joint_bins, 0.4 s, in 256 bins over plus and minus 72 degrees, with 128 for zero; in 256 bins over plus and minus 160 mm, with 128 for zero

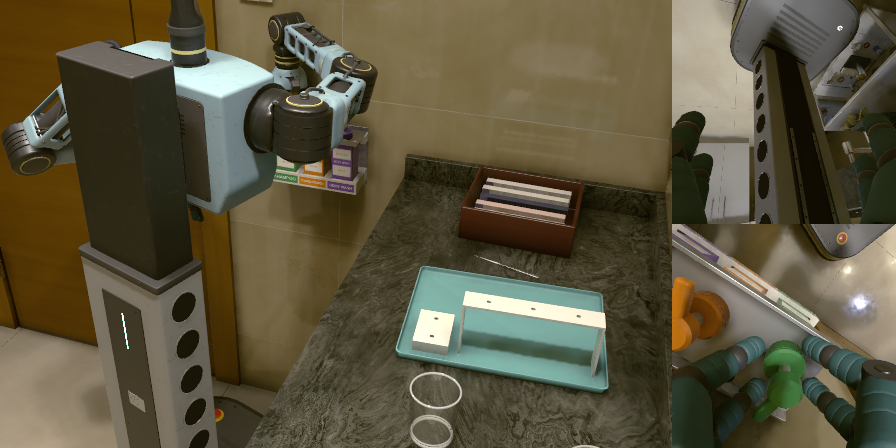R joints 85 -13 -79 57 79 -97 -73, 465 129 948, 0 0 -100, -79 61 0, 26, tips 19 -21 131, 19 21 131, -19 22 131, -19 -22 131. L joints -41 40 10 137 -112 105 -31, 156 229 784, -41 -39 -82, 54 -83 13, 112, tips 19 66 131, 19 -66 131, -19 -66 131, -19 66 131. Torso joints 663. Base. Camera -816 -959 1644, 69 51 -51, 60 -80 1

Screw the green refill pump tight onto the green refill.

128 128 126 129 129 130 47 63 128 128 128 128 128 128 128 128 128 128 128 128 128 128 127 127 127 127 127 255 128 128 128 128 128 128 128 128 128 128 128 128 131 128 128 128
